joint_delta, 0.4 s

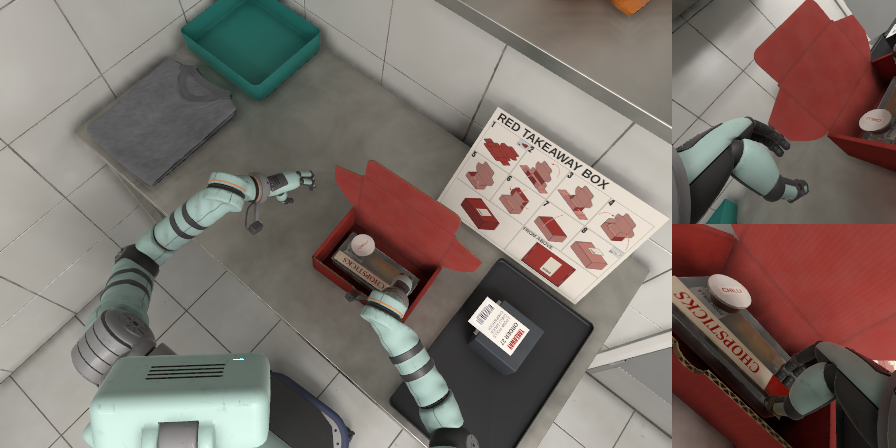R joints 46 28 -47 108 52 -113 101, 497 -73 46, 0 0 -100, 100 -4 0, 21, tips 13 21 105, 17 54 106, 4 55 105. L joints 29 40 -4 120 68 -85 35, 531 223 180, 31 -14 -94, -86 38 -34, 43, tips 12 -11 104, 18 -67 105, 4 -67 105. Torso joints 240. Base. Camera 154 -128 1185, 33 22 -92, 57 -82 1

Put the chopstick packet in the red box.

R500500500500500500500502t500499500i500502500m500501500 Lt500500500i500500500m500500500 B500500500
